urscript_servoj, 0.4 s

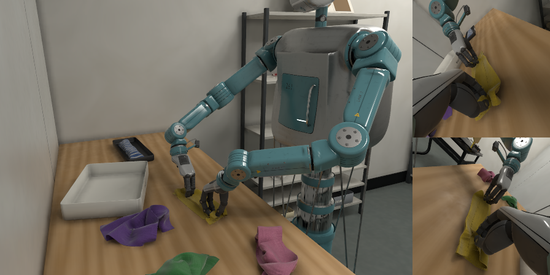R joints 56 16 -70 46 96 -54 -75, 515 -83 15, 0 0 -100, 8 100 0, 3, tips 17 42 120, 20 58 123, 4 62 123. L joints 42 24 -56 72 69 -49 -42, 487 94 16, 1 -1 -100, -37 93 -1, 8, tips 16 -39 121, 20 -60 123, 4 -64 124. Torso joints 376. Base. Camera 849 914 532, -36 -89 -29, -92 38 -2
servoj([0.9789, 0.2708, -1.2289, 0.7996, 1.6759, -0.9397, -1.3059]) # right
rq_move(247) # right
set_thumb([0.017, 0.042, 0.120]) # right
set_index([0.020, 0.058, 0.123]) # right
set_middle([0.004, 0.062, 0.123]) # right
servoj([0.7270, 0.4263, -0.9861, 1.2481, 1.1987, -0.8626, -0.7406]) # left
rq_move(234) # left
set_thumb([0.016, -0.039, 0.121]) # left
set_index([0.020, -0.060, 0.123]) # left
set_middle([0.004, -0.064, 0.124]) # left
set_torso([0.376])
set_base([0.000, 0.000, 0.0000])

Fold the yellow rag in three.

servoj([0.9803, 0.2581, -1.2300, 0.7802, 1.6730, -0.9405, -1.3097]) # right
rq_move(255) # right
set_thumb([0.017, 0.046, 0.119]) # right
set_index([0.020, 0.053, 0.122]) # right
set_middle([0.004, 0.059, 0.123]) # right
servoj([0.7327, 0.4106, -0.9899, 1.2221, 1.1966, -0.8631, -0.7456]) # left
rq_move(255) # left
set_thumb([0.017, -0.051, 0.117]) # left
set_index([0.020, -0.051, 0.121]) # left
set_middle([0.004, -0.057, 0.122]) # left
